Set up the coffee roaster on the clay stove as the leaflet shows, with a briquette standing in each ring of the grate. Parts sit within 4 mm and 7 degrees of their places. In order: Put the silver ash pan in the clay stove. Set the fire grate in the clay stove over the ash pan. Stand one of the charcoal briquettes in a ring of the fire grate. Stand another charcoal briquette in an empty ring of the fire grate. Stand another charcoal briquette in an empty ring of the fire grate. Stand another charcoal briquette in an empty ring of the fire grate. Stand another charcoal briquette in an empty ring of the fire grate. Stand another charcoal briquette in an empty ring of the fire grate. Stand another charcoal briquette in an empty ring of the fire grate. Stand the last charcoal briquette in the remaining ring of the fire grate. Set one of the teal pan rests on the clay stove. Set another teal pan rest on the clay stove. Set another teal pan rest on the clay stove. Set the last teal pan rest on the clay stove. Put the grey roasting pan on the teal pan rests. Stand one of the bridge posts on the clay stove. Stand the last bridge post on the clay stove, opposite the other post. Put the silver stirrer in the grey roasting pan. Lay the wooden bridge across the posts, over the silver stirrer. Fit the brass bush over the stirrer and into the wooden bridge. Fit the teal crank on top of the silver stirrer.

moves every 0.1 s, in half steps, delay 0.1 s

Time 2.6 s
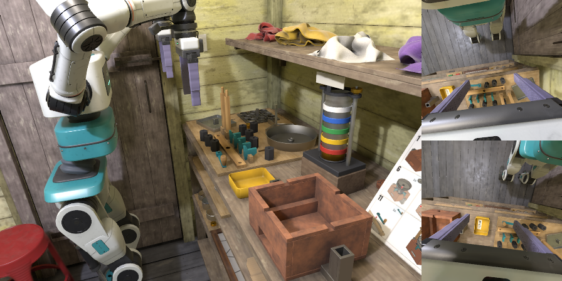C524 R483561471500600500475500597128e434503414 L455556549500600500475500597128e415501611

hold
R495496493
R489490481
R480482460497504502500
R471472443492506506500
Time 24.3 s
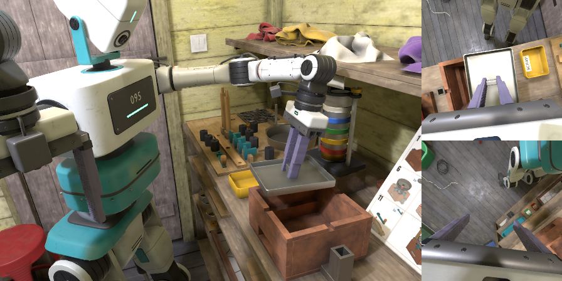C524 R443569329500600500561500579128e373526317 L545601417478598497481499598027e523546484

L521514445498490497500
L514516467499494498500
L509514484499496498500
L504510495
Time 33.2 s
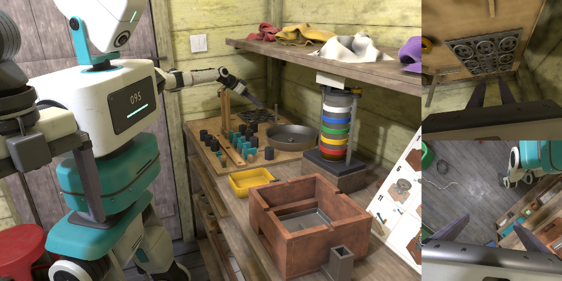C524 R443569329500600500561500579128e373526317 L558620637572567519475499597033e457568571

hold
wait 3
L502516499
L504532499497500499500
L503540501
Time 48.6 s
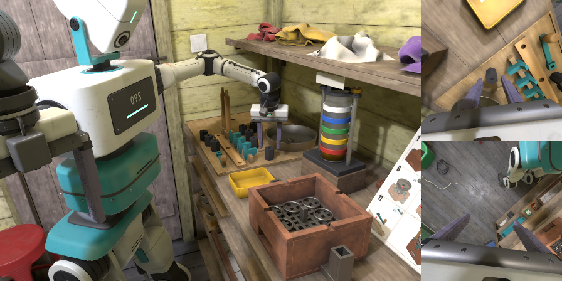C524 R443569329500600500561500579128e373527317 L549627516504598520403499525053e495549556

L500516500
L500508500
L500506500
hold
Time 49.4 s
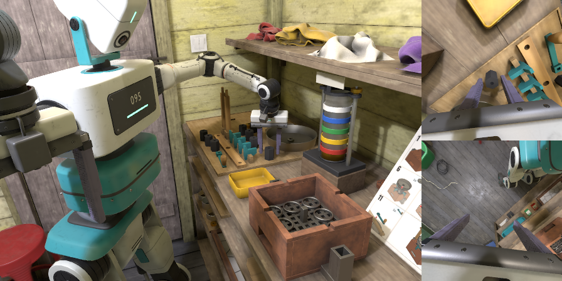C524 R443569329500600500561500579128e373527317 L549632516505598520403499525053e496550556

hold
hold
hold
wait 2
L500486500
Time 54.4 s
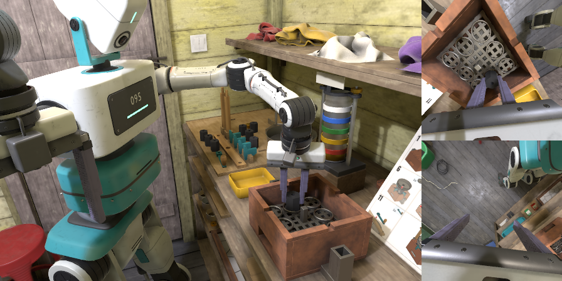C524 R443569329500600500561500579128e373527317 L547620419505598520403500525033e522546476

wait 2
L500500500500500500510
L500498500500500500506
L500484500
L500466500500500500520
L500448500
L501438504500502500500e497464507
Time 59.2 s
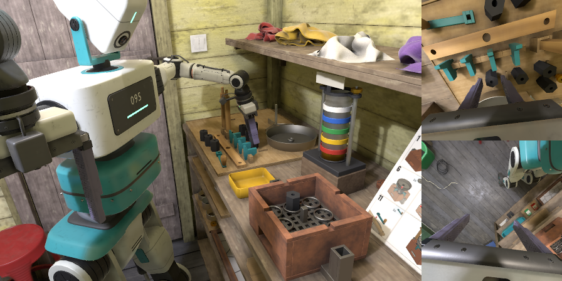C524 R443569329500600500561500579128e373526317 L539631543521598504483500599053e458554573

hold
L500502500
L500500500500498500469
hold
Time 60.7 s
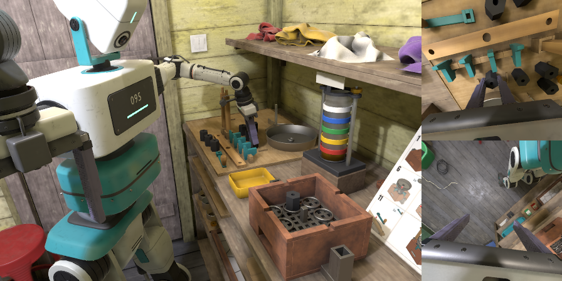C524 R443569329500600500561500579128e373526317 L539630543521598504482500598033e458554573

L518458463
L526454439
L531454418
L532454405500498500500
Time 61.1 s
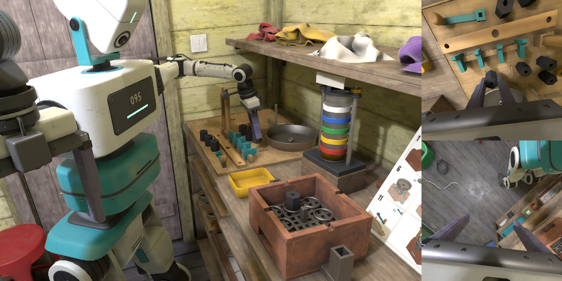C524 R443569329500600500561500579128e373526317 L543620533521598504482500598033e468552570

L532458401497498499500
L531460399497498499500
L529462398e582470454
L526464395499498498500
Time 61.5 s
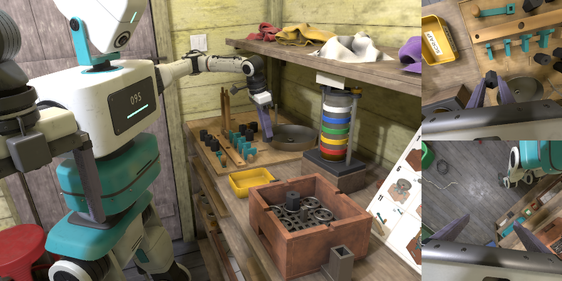C524 R443569329500600500561500579128e373526317 L549612514520598504481500598033e482549565

L524466397
L521470396499498498500
L520470394
L516472392498498501500
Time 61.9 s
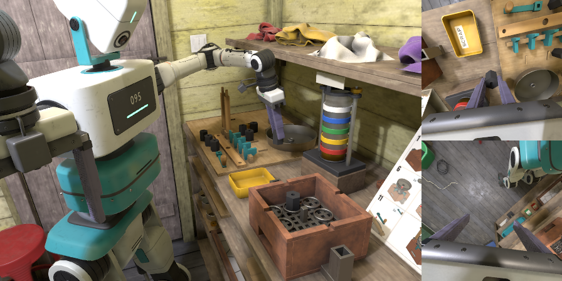C524 R443569329500600500561500579128e373526317 L554605491521598504479501598033e500543552

L516474392497498499500
L515476391497498499500e552476413
L513478392499498498500e544472412
L511480391499498498500
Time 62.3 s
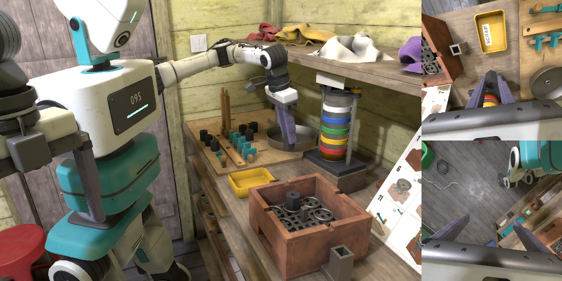C524 R443569329500600500561500579128e373526317 L558599465521598504477501597033e515536529

L509484390499498498500
L507488389499498498500
L505496390499498498500
L503508391497498499500e512496397
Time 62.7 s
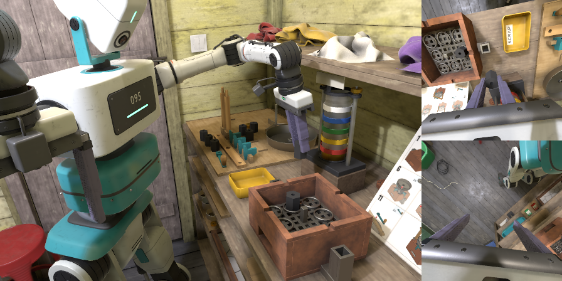C524 R443569329500600500561500579128e373526317 L560596444521598504476501597033e521534512

L505522400500498500500
L503542430
L503556462500500500500
L504552488
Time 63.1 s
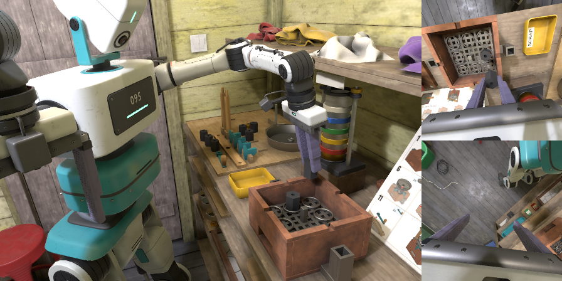C524 R443569329500600500561500579128e373526317 L560602422520598505474500597033e523537489

L504538502
L502522503500500500500
L501512502
hold
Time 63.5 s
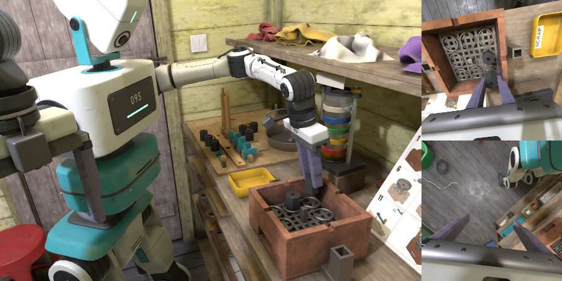C524 R443569329500600500561500579128e373526317 L561609422520598505474501597033e523540489

hold
hold
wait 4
L500508500
L500516500
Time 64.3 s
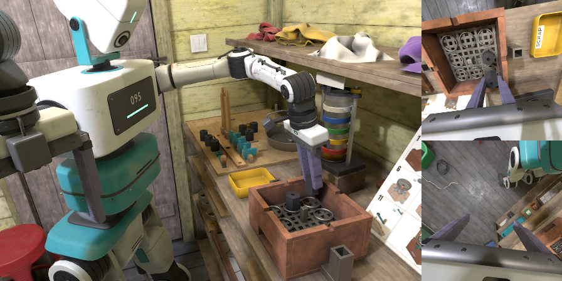C524 R443569329500600500561500579128e373526317 L561610422520598505474500597033e523541489

L500524500
L500528500
L500528500502500499500
L500524500
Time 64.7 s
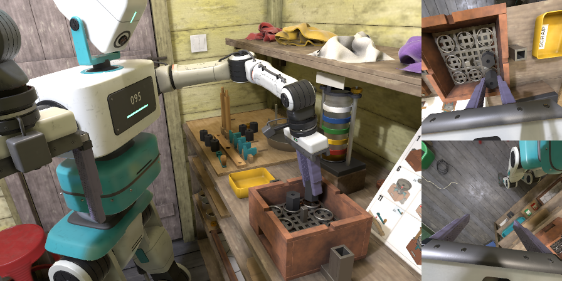C524 R443569329500600500561500579128e373526317 L561615422520598505474500597033e524543489

L500520500e501504497
L500516500e501502497
L500510500e500504500
L500508500e500502500
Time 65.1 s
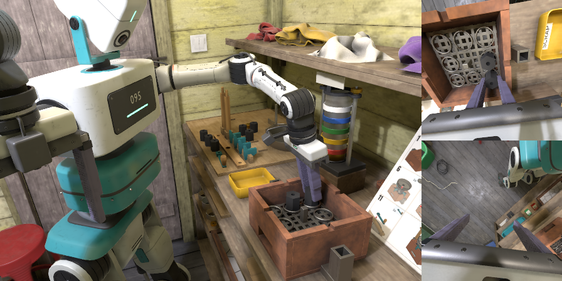C524 R443569329500600500561500579128e373526317 L561620422520598506474500597033e524545488

hold
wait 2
L500502500500500500510
L500498500500500500506
L500484500
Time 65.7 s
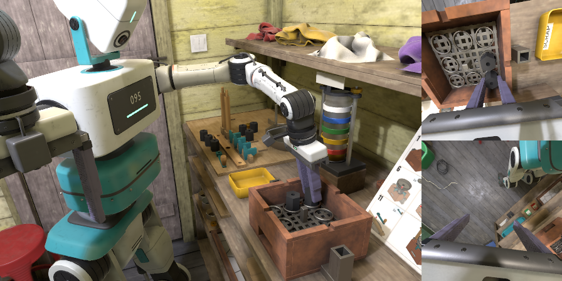C524 R443569329500600500561500579128e373526317 L561620422520598506474500597033e524545488

L500466500
L500450500
L499446503500500500510
L494456519
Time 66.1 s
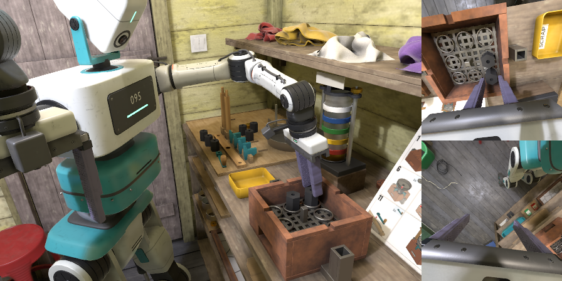C524 R443569329500600500561500579128e373526317 L561613422520598506474500597039e523542489

L483470538500502500500
L471478564
L461484582499502503500e493484589
L457488593501504504500e486486599
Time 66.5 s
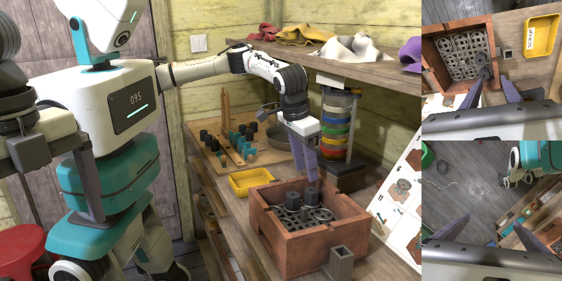C524 R443569329500600500561500579128e373526317 L556605432521598505475500597053e523537504

L452492600502506506500
L449496603502506506500
L448498601501506509500
L447502599502510511500
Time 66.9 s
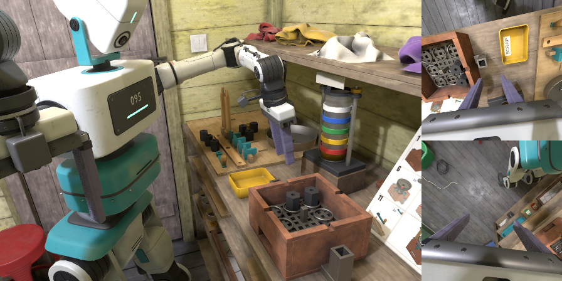C524 R443569329500600500561500579128e373526317 L547604451519598504479500598053e519537521

L447508599502512513500
L444514599503514515500e445516590
L441518598502516518500e440516582
L440520597502516518500e433520579
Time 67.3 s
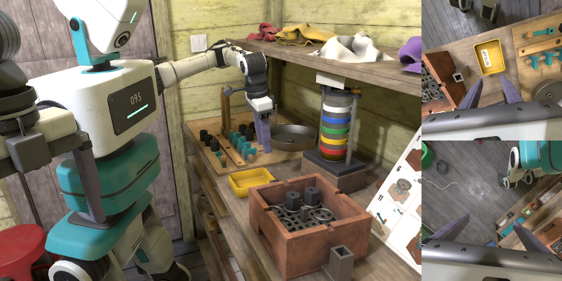C524 R443569329500600500561500579128e373526317 L535605472511599504488498599053e508540542

L442524595501516519500
L443526597500516517500
L443526597501514516500
L444522596501514516500
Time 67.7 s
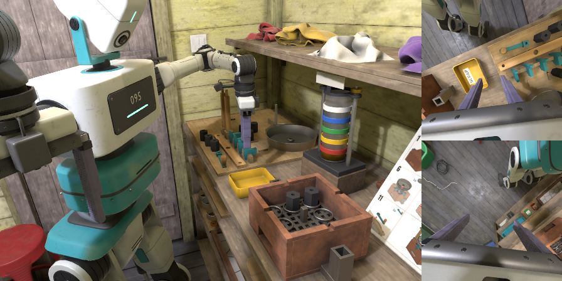C524 R443569329500600500561500579128e373526317 L523610493499600503500497600053e491546559

L446522595500512514500
L447522597501512512500
L448522598501512512500
L448520598501510512500e401524522
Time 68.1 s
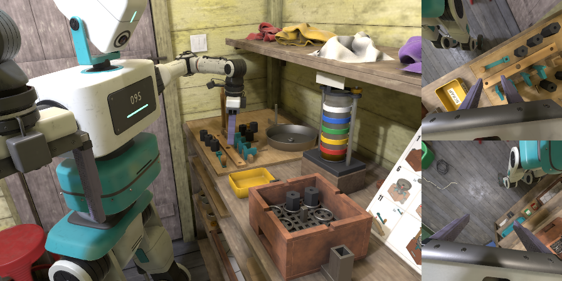C524 R443569329500600500561500579128e373526317 L511615514489599503510498599053e470551570

L450520597501508509500e407522513
L455520584500508507500e417520506
L464518571502506506500
L474514551501504504500
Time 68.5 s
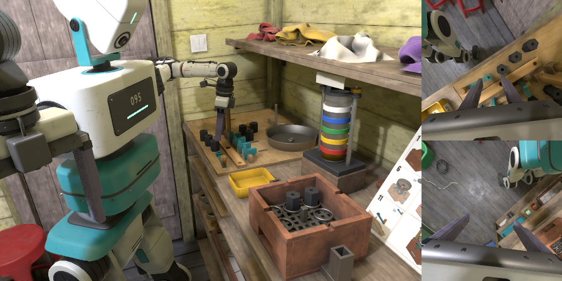C524 R443569329500600500561500579128e373526317 L500620534482598503517500599053e449556573

L483512536502504503500
L494508519
L498506508501500502500
L499502503
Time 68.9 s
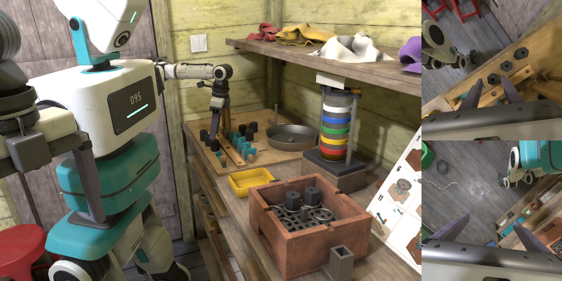C524 R443569329500600500561500579128e373526317 L496622543480598504520500598053e442557573

hold
hold
hold
hold
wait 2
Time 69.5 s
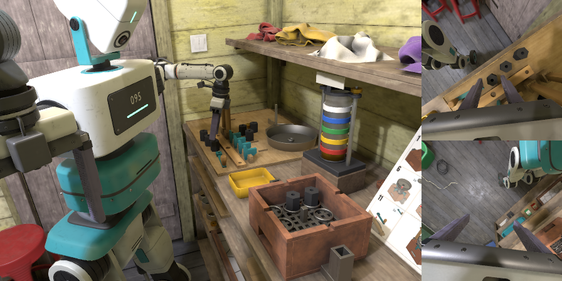C524 R443569329500600500561500579128e373526317 L496623543479598504519500598053e442557573

L500514500
L500528500
L500536500
L500534500
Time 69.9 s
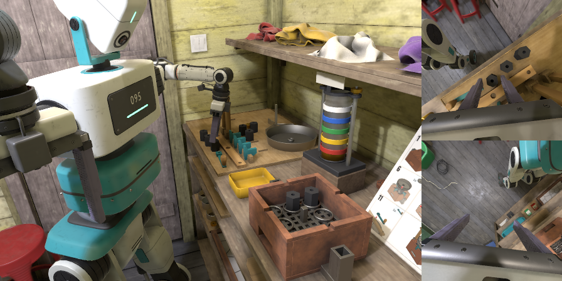C524 R443569329500600500561500579128e373526317 L496628543479598504519500598053e442556573

L500524500
L500516500
L500510500
L501506502
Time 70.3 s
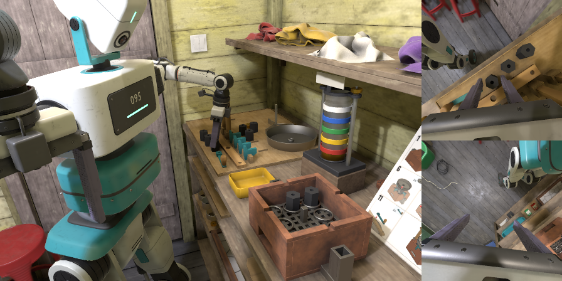C524 R443569329500600500561500579128e373526317 L496632543479598504519500598053e443555573

hold
L500500500
L499498498500500500469
hold
L500500500
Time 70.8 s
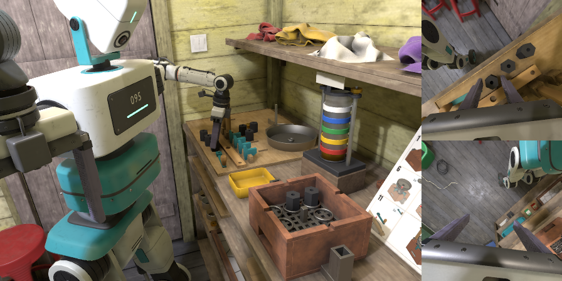C524 R443569329500600500561500579128e373526317 L496632543479598504519500598053e443555573

hold
hold
hold
hold
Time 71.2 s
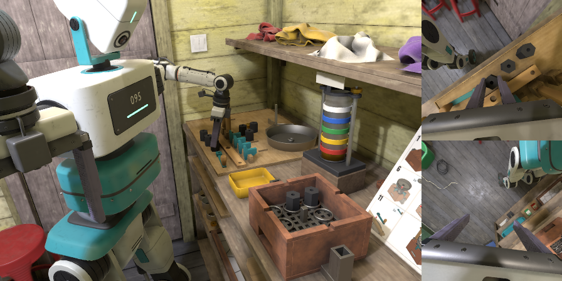C524 R443569329500600500561500579128e373526317 L496632543479598504519500598033e443555573

hold
L500486500
L501472497e497508499
L504466485
L511466466500498500500
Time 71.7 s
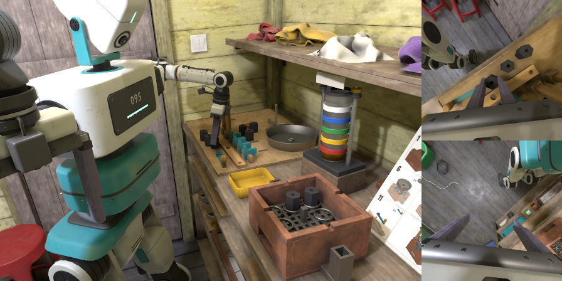C524 R443569329500600500561500579128e373526317 L496628543480598504519500598033e442556573

L518464442500496500500
L525460423500494500500
L526460410500494500500
L530460405500494500500
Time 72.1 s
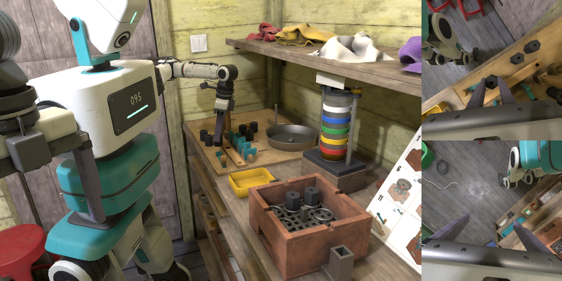C524 R443569329500600500561500579128e373526317 L500620529480598504516499599033e452555573

L530462402498492501500
L530462402498492501500
L530464402498492501500
L533466403498492501500e596464449
